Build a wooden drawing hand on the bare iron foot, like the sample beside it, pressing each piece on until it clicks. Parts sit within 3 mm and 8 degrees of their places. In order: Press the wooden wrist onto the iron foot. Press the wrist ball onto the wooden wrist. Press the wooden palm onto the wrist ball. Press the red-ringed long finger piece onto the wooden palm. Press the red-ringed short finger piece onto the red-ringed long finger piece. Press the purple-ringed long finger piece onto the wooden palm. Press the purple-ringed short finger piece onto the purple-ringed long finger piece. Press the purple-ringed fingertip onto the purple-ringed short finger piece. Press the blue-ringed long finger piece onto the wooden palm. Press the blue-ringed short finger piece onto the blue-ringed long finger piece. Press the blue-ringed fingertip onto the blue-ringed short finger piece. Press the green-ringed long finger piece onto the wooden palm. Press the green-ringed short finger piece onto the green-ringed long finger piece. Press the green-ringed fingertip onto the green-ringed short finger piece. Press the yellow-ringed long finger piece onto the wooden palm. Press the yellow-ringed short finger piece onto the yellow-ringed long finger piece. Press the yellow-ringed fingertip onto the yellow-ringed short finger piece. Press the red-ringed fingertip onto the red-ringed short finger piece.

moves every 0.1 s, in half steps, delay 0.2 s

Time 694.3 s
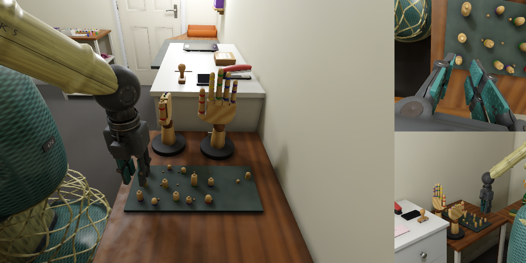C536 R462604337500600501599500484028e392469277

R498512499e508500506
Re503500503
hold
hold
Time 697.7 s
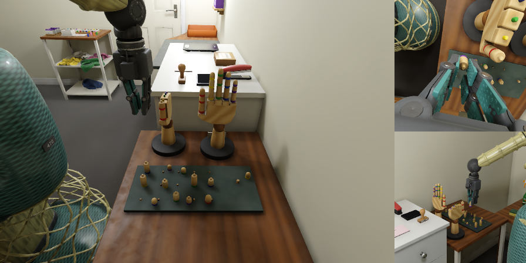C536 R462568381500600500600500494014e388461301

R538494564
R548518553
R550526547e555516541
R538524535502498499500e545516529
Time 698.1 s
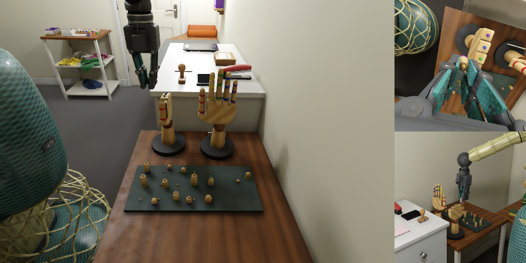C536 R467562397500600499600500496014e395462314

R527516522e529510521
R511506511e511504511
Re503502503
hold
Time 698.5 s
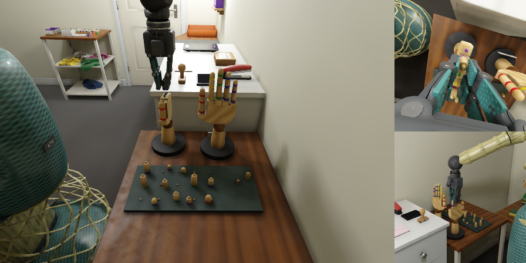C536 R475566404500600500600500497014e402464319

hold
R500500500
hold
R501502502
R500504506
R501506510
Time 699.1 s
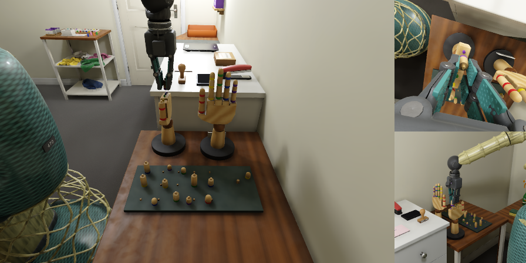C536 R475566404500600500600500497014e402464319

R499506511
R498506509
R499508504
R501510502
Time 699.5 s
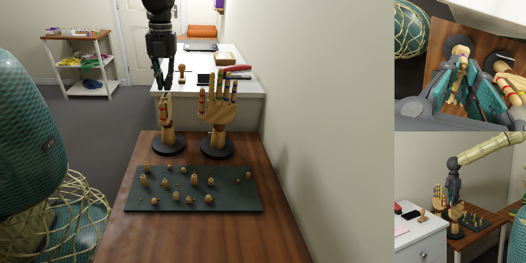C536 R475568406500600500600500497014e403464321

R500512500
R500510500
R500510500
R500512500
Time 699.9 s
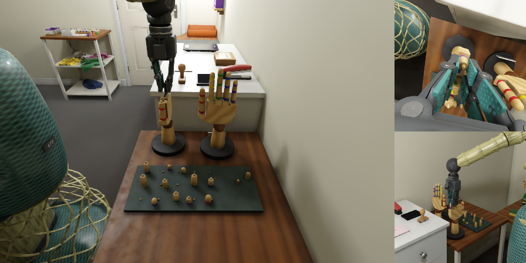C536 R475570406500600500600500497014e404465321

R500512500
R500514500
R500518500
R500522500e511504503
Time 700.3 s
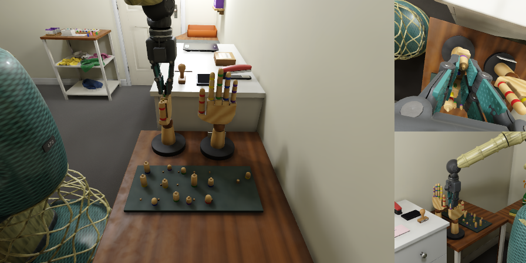C536 R475571407500600501600500497014e404465322

R500500500500500500500
R502500499498500501500
hold
hold
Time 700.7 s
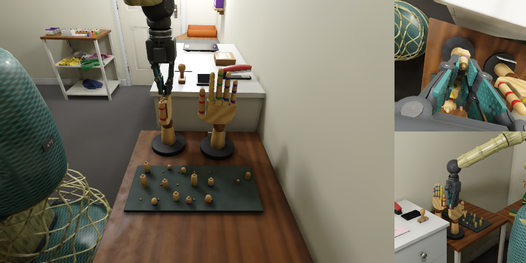C536 R475571406500600501600500497014e404465321

hold
hold
R500500500500500500511
R499500498498500501500
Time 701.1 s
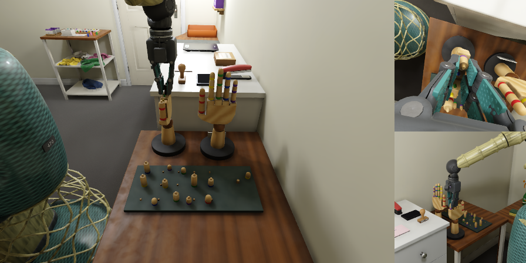C536 R475571407500600501600500497014e404465321

hold
hold
hold
R498496494
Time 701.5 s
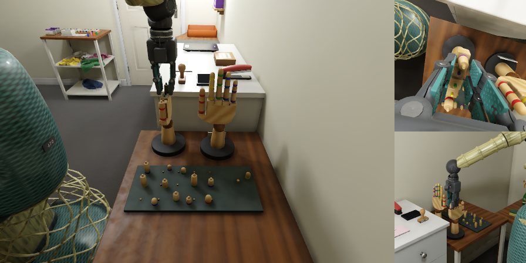C536 R475571406500600500600500497025e404465322

R498488484
R498474463
R498462440
R507464417500490500500e478498425
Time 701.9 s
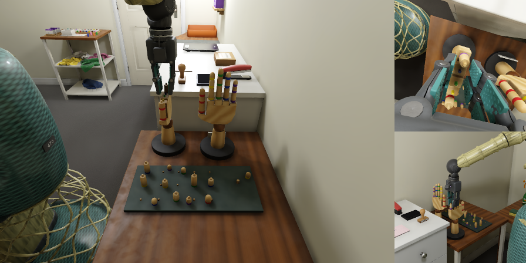C536 R475570404500600500600500497025e402464318

R520474397500480500500e493510406
R536488387500472500500e506522399
R540500386498468501500e513530401
R539520390498466501500e518536406
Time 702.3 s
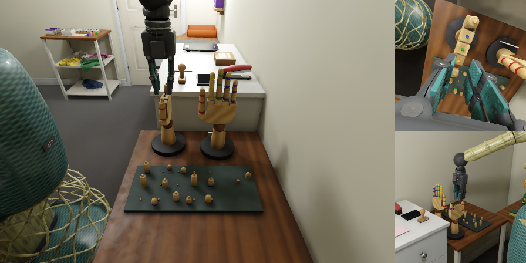C536 R478563385500600501600500506025e400466299

R540540394498468501500e522540413
R537560405498470499500e527542424
R533578415498474499500e530542436
R529588424498476501500e532542444
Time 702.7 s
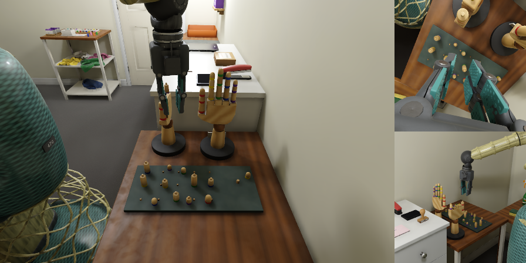C536 R487568362500600501595500530025e405474280

R526596429500478500500e534544449
R525598431500478500500e533546454
R526596433499480498500e532548456
R522588442498482499500e529544463
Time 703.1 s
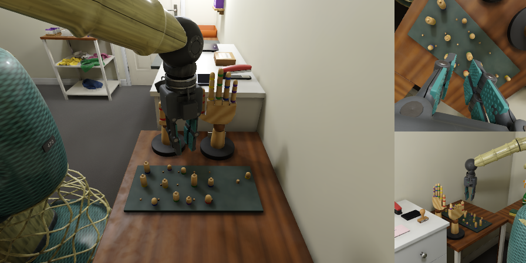C536 R493588345500600501589500547025e413484269

R515580455498486499500e528538474
R509560473500492500500
R505540488500496500500
R501518498
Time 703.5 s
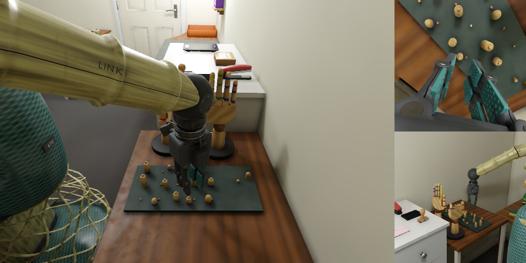C536 R497605334500600500583500556025e418491263

R500506500
hold
hold
R501508502
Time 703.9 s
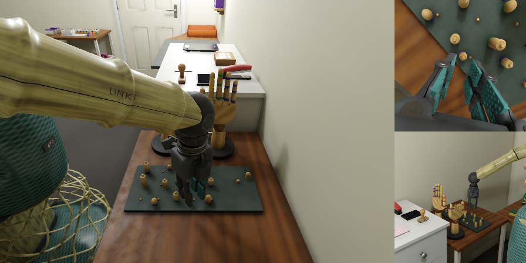C536 R498610333500600500581500558025e420493262

R501518502
R501530502
R500538500e517512502
R498534501e516514500
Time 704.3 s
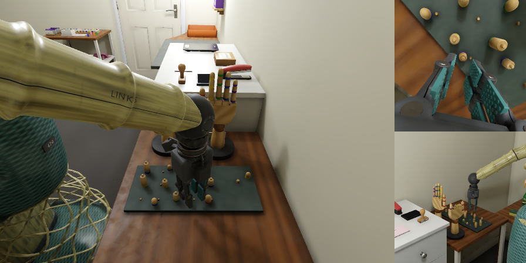C536 R498613333500600500582500558025e421494264

R498524501
R499512502
hold
hold
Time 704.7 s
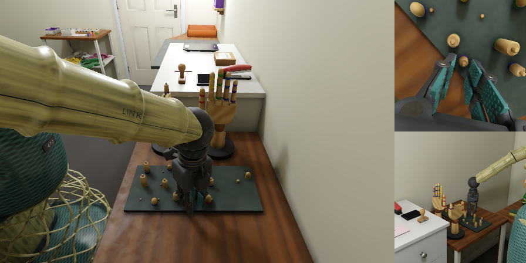C536 R498619333500600500582500558025e424496264

R500498500500500500475
R500498500
hold
hold
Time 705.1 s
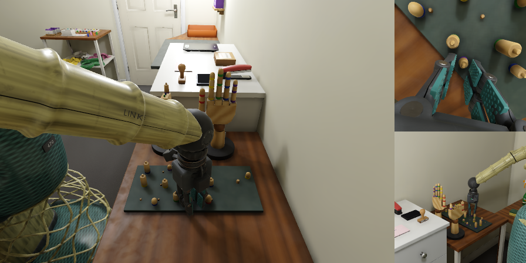C536 R498620333500600500582500558015e424496264

hold
hold
R500488500
R501472502
R498446507e478484494
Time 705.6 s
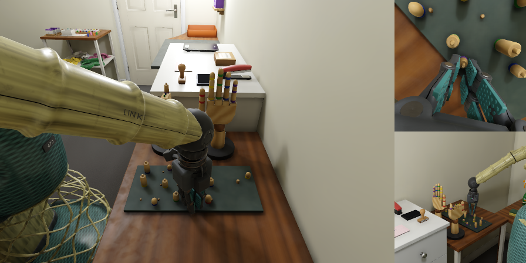C536 R498619333500600500582500558013e424496264

R495424514500504500500e470476498
R493412537500512500500e470464520
R490410563500520500500e477454544
R487414582498526501500e482450563
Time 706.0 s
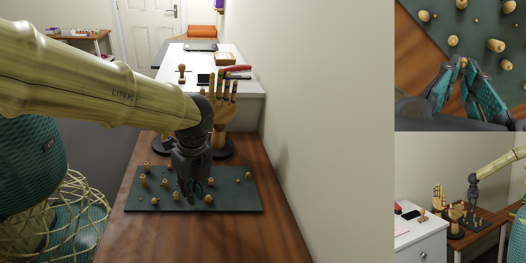C536 R497607335500600500583500556013e418490265

R484420593500528500500e484450571
R482426596500530500500e485454574
R484424595502530499500
R484424593502530501500
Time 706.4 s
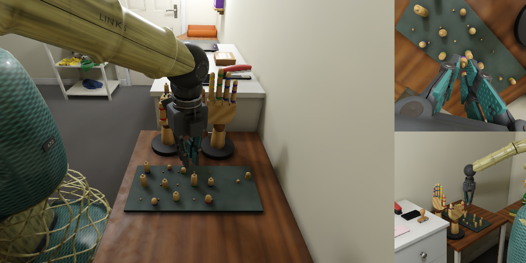C536 R494589353500600499592500539013e414480280

R484424593502530501500e481462576
R484426595500530500500e481466576
R484428595500528500500e479468576
R481432590500526500500e476472573
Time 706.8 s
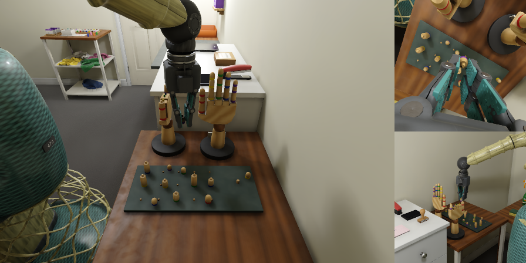C536 R490572373500600500599500517013e409471296

R477444583502522499500e476476564
R471466570502516499500e479482551
R464484559e484486540
R458498553501502502500e484490533
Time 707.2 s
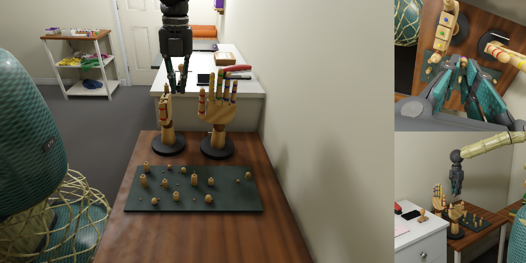C536 R486559392500600500600500499013e404466311

R457504549e485490529
R465506538500500500500e489494522
R478504527
R489502511
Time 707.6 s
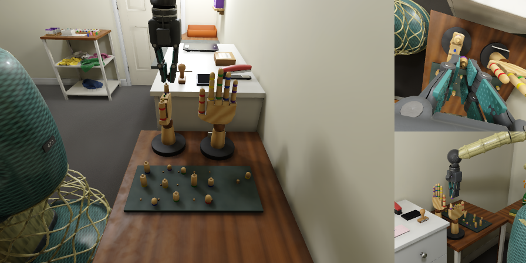C536 R477559403500600500600500497013e400463317

R497500503
hold
hold
hold
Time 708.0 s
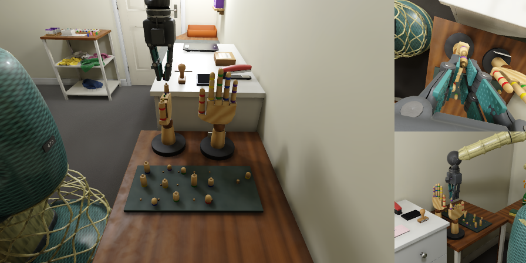C536 R475559405500600500600500497013e400463318

R499502504
R500504508
R501504510
R502506508
R501508504
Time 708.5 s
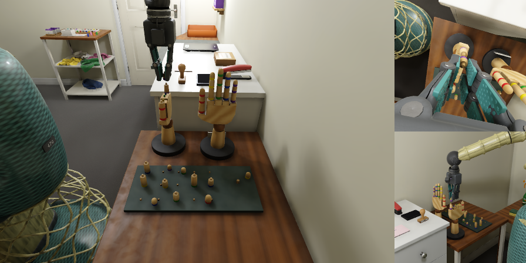C536 R475560406500600500600500497013e400463320

R501510502
R500510500
R500512500
R500512500
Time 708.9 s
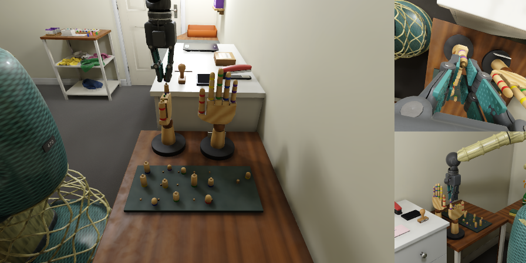C536 R475561407500600500600500497013e401464320

R498512501
R498510501
R500510500
R502514499e510504497
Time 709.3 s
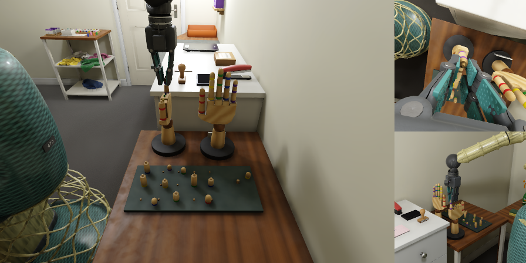C536 R475564407500600500600500497013e401464321

R502520499
R500524500
R500500500500500500500
R502498499498500501500
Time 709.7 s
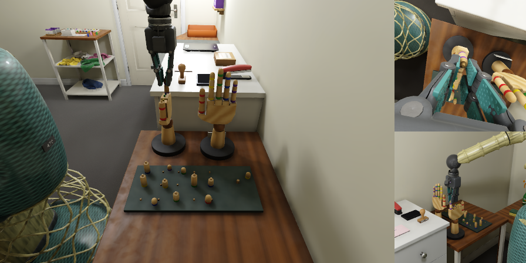C536 R475564407500600501600500497013e402464320

hold
hold
hold
R500500500
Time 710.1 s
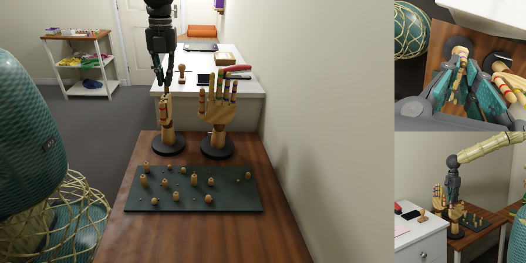C536 R475564407500600500600500497013e402464320

R498500501500500500511
hold
hold
hold
R499496498
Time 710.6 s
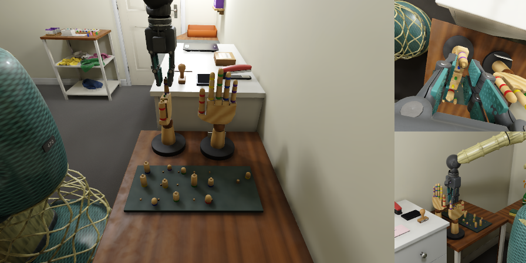C536 R475564407500600500600500497025e402464320

R499488490
R501478479498498501500
R501464458498490501500e490498455
R502458439500474500500e494504425
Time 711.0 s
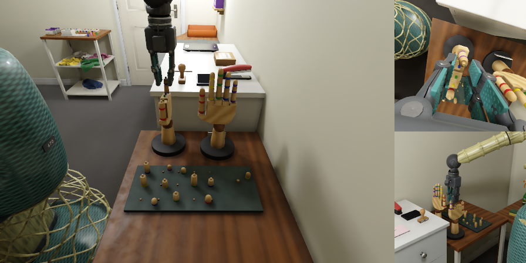C536 R475563406500600500600500497025e401464319

R510470421500444500500e514520397
R516494413500416500500e537540382
R522528413498404501500e552556378
R520554414498402501500e558568383
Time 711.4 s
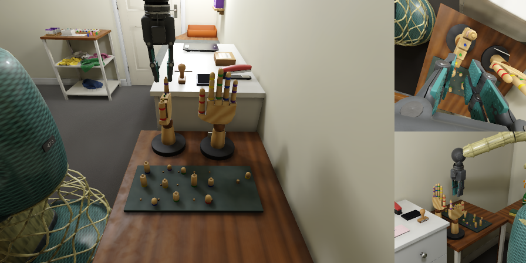C536 R476556391501600500596499527025e404468298

R519578418498406501500e556574394
R518596427498416501500e552574409
R512610445498436501500e549566435
R509618462500454500500e547556458
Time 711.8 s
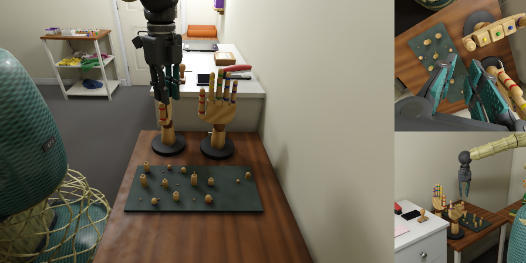C536 R481566375500600500562500579025e413479279

R503622481500476500500e545544484
R500622494500492500500e545536505
R500612500e542530516
R501592502e537524515
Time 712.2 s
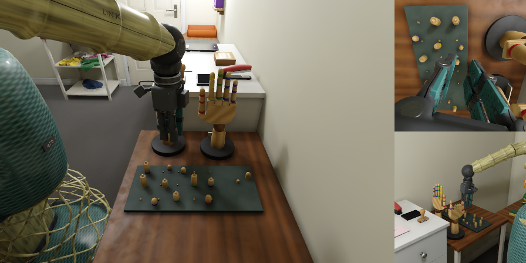C536 R483594366500600500530500596025e426493270

R500562500e526516512
R498536501499500498500e515510508
R498516501
hold
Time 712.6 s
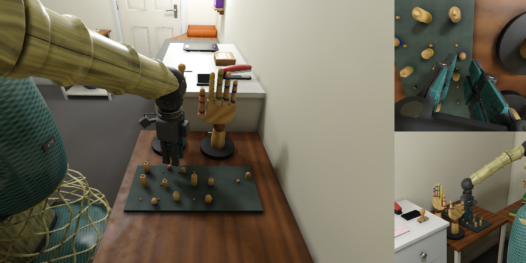C536 R483611366500600500529500596025e431497272

hold
hold
R501506502
R501514502
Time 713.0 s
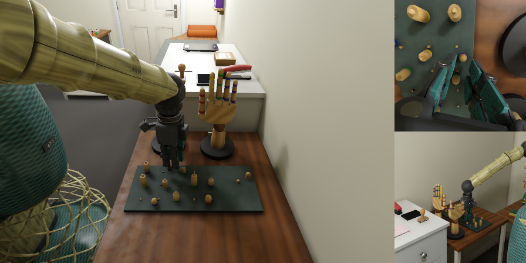C536 R483613366500600500529500596025e432498273

R500522500
R500526500
R500524500
R500518500
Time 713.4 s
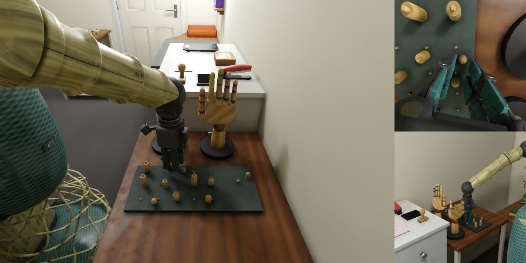C536 R483618366500600500529500596025e434499274

hold
hold
R500500500500500500476
hold
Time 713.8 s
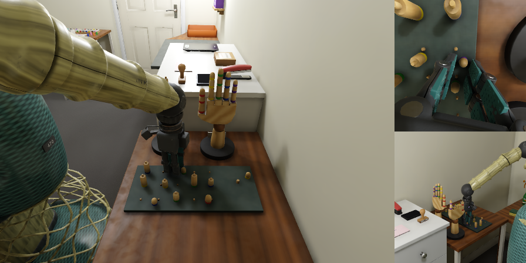C536 R483620366500600500529500596025e435499275

hold
hold
hold
hold
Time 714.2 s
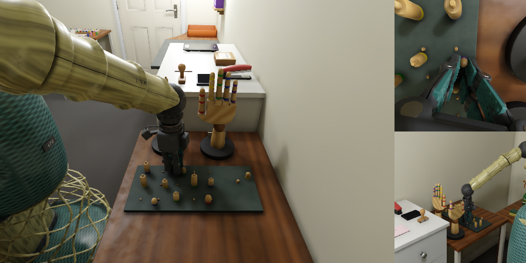C536 R483620366500600500529500596012e435499275

R499486502e497500495
R499470502e489496490
R500444500e478486487
R500420500e467478484
R500396500e458470484
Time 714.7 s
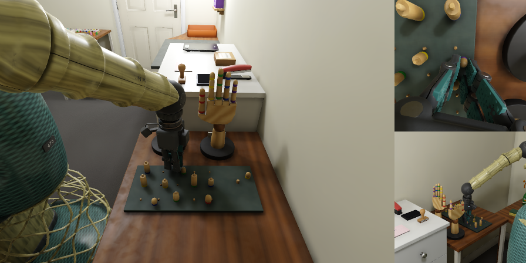C536 R483617366500600500529500596012e434499274

R499384502500504500500e455466487
R495376512501514502500e452460500
R493378520499528502500e453454517
R490380534498544501500e452444536
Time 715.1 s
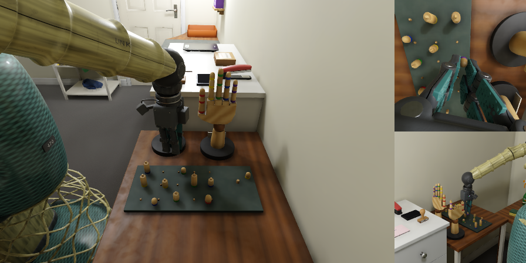C536 R483593366501600501532499595012e423490270

R489384542500558500500e448436551
R484388550500568500500e443432565
R483394554500576500500e442434576
R482420563500586500500e441436588
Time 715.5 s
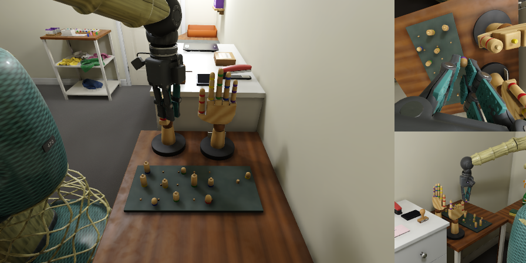C536 R480567374500600500563500578012e411477280

R479452568500592500500e444442600
R482480571500584500500e455452601
R488496570502568499500
R494508570502544499500
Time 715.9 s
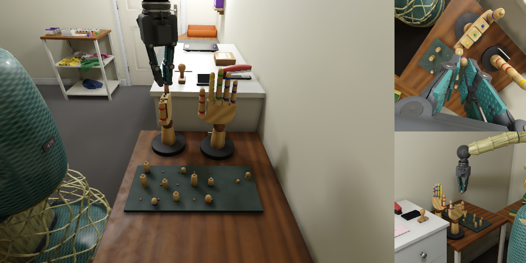C536 R476553387500600499597500525012e399465301

R499508566502522499500e505494565
R502508553e513502542
R501506535e511502526
R500502516e506502513
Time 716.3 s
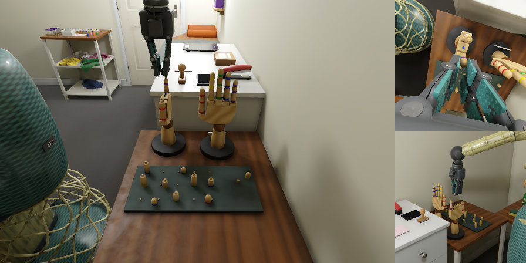C536 R475554402500600500600500496012e398462316

Re502500501
hold
hold
hold
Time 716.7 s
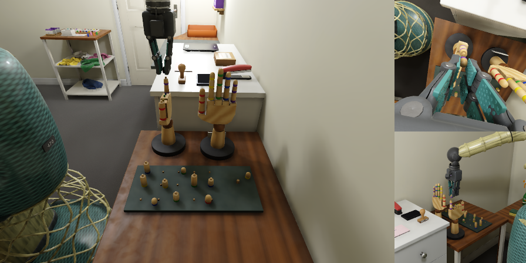C536 R475554405500600500600500497012e399462317

hold
R501500502
R499504504
R500506508
R500506508
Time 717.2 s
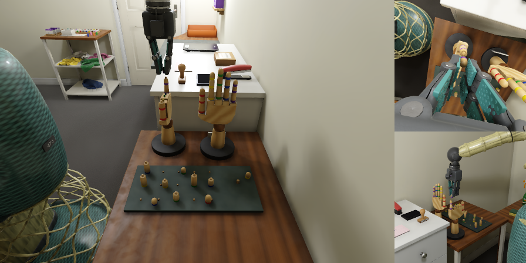C536 R475554405500600500600500497012e399463317

R502508506
R501510504
R501512502
R500512500
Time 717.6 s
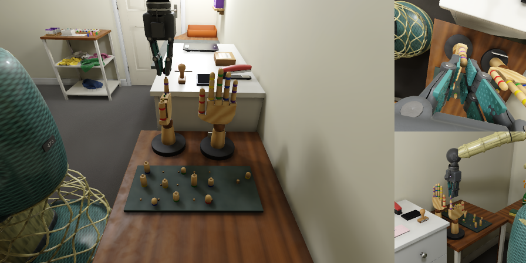C536 R475556406500600500600500497012e400463319

R500512500
R500510500
R498510501
R498510501
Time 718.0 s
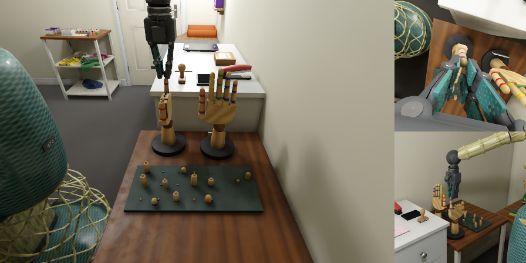C536 R475558406500600500600500497012e400463319

R500514500
R500518500e511506501
R500522500
R500526500
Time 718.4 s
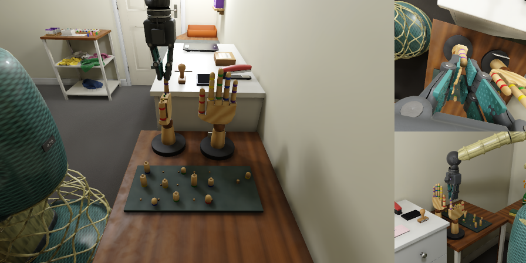C536 R475560407501600501600499497012e401463319

R500500500498500501500
hold
hold
hold
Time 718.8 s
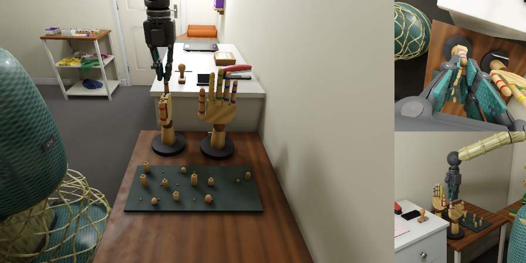C536 R475560406501600501600499497012e400463319

hold
hold
R500502500499500502510
hold
